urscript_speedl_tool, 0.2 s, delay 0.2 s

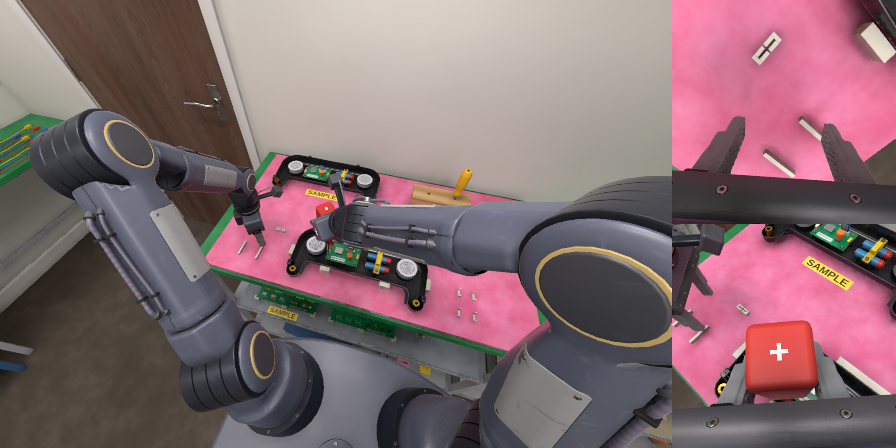R -26 510 402, -33 72 61, 88 0 47, 42. L -240 652 461, 0 100 0, 37 0 -93, 69. Base. Camera 715, 0 80 61, 100 0 0

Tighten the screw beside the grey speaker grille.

speedl(in_tool([-0.022, 0.001, 0.015, 0.00, 0.00, 0.00]), a=5) # right
rq_move(184) # right
speedl(in_tool([-0.001, 0.002, -0.001, 0.00, 0.00, 0.00]), a=5) # left
rq_move(94) # left
set_base([0.000, 0.000, 0.00])
